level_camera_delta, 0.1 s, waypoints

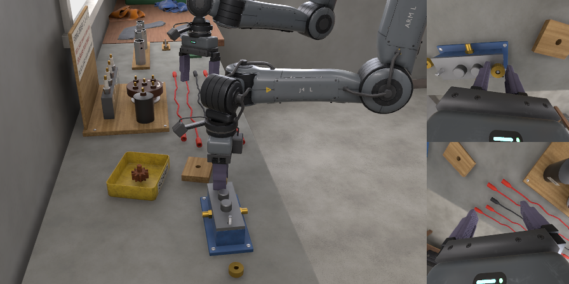R -39 435 1103, -3 99 -15, -78 7 62, 94. L 19 539 764, 0 100 0, 11 0 99, 34. Base. Camera 1465, 0 50 87, 100 0 0

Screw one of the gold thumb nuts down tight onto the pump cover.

R500500500 L500500500500462501487 B500500500
